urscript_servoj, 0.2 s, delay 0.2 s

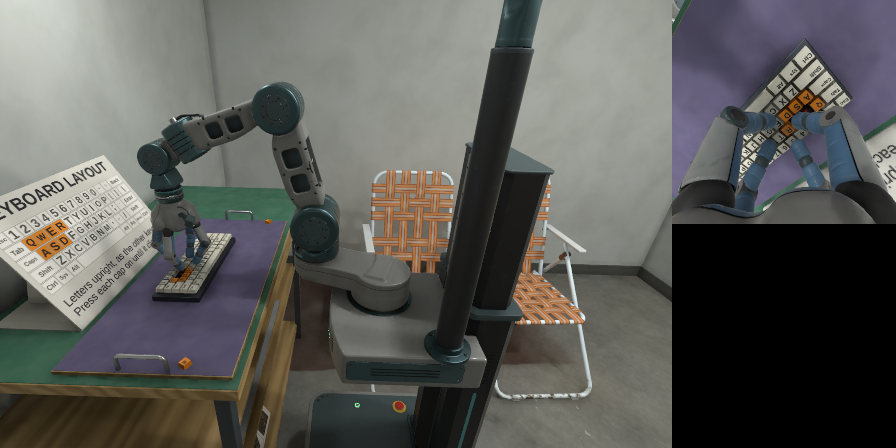R joints 19 -19 9 111 0 63 -1, 549 -58 67, -4 0 -100, 100 1 -4, 35, tips 0 -27 157, 27 0 157, 0 27 158, -27 0 157. Torso joints 531. Base. Camera 161 675 529, 1 -90 -43, -100 -2 2
servoj([0.3393, -0.3309, 0.1508, 1.9299, -0.0017, 1.0982, -0.0140])
rq_move(199)
set_thumb([0.000, -0.027, 0.157])
set_index([0.027, 0.000, 0.157])
set_middle([0.000, 0.027, 0.158])
set_ring([-0.027, 0.000, 0.157])
set_torso([0.531])
set_base([0.000, 0.000, 0.0000])

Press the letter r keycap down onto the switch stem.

servoj([0.3313, -0.3223, 0.1790, 1.9047, 0.0027, 1.2004, -0.0185])
set_index([0.028, 0.000, 0.157])
set_middle([0.000, 0.027, 0.157])
set_base([0.000, 0.000, 0.0004])
